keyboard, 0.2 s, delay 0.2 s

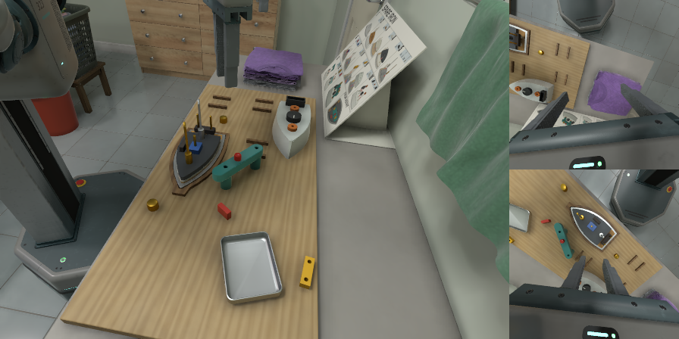R -41 248 545, 1 100 0, -40 0 92, 42. L 17 185 908, 0 100 0, -28 0 96, 128. Base. Camera 448, 4 68 73, 100 -6 0

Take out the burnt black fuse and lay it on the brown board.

R> a27 f25 s13 e9
